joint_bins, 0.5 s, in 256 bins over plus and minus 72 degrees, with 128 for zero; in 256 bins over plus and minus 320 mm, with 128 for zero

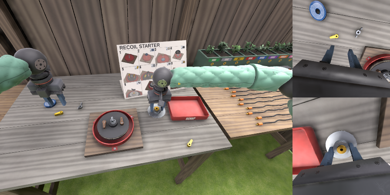R joints 107 29 -104 104 -77 81 -108, 736 -14 20, 0 0 -100, 0 100 0, 48. L joints 126 60 -122 98 107 -88 27, 773 457 101, 0 0 -100, -9 -100 0, 44. Torso joints 465. Base. Camera 301 167 560, 69 -18 -70, -20 -98 6

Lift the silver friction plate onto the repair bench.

128 128 128 128 128 128 128 167 128 128 128 128 128 128 128 102 128 128 128 128
